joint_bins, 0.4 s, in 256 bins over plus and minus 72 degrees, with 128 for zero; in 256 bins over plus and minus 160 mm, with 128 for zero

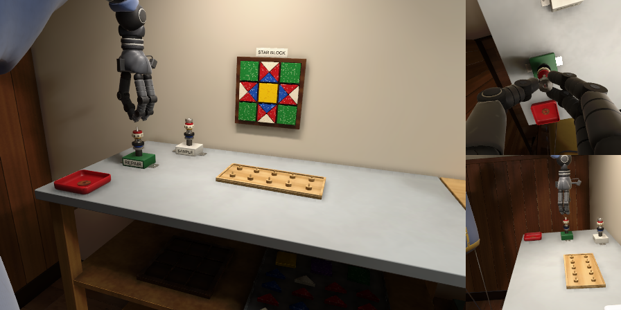R joints 137 -16 -121 91 -42 45 -72, 622 336 158, -1 0 -100, 9 -100 0, 11, tips 0 -17 176, 15 16 178, -15 16 178. Torso joints 464. Camera 105 -457 331, 74 60 -31, 64 -77 3

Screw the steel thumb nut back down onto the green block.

127 127 128 128 128 126 125 0 128 128 128 128 128 128 128 128 128 127
